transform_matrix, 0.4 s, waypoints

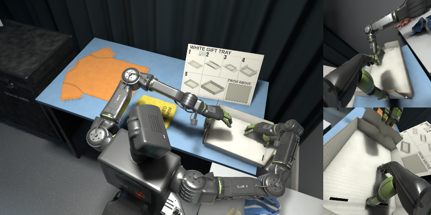R 502 -403 816, 2 2 -100, 20 98 2, 96, tips 16 -8 123, 21 106 124, 4 106 125, -12 107 122, -28 105 102. L 408 -203 919, 13 -27 -95, -37 88 -30, 96, tips 17 15 121, 21 -106 124, 4 -106 126, -12 -107 122, -28 -104 102. Base. Camera -324 -269 1892, 56 29 -78, 48 -88 1
right matrix: -0.980 0.199 0.021 0.502 0.199 0.980 0.015 -0.403 -0.017 0.019 -1.000 0.816; gripper: 0.096; thumb: 0.016 -0.008 0.123; index: 0.021 0.106 0.124; middle: 0.004 0.106 0.125; ring: -0.012 0.107 0.122; little: -0.028 0.105 0.102
left matrix: -0.918 -0.375 0.126 0.408 -0.396 0.877 -0.271 -0.203 -0.009 -0.299 -0.954 0.919; gripper: 0.096; thumb: 0.017 0.015 0.121; index: 0.021 -0.106 0.124; middle: 0.004 -0.106 0.126; ring: -0.012 -0.107 0.122; little: -0.028 -0.104 0.102
base: 0.000 0.000 0.000

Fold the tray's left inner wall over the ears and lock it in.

right matrix: -0.980 0.201 0.002 0.501 0.201 0.980 -0.008 -0.404 -0.004 -0.008 -1.000 0.804; thumb: 0.016 -0.007 0.123; index: 0.021 0.106 0.125; middle: 0.004 0.109 0.126; ring: -0.012 0.107 0.121
left matrix: -0.919 -0.381 0.105 0.412 -0.395 0.889 -0.232 -0.211 -0.005 -0.254 -0.967 0.918; thumb: 0.020 0.009 0.123; index: 0.021 -0.106 0.125; middle: 0.004 -0.106 0.125; little: -0.028 -0.105 0.102
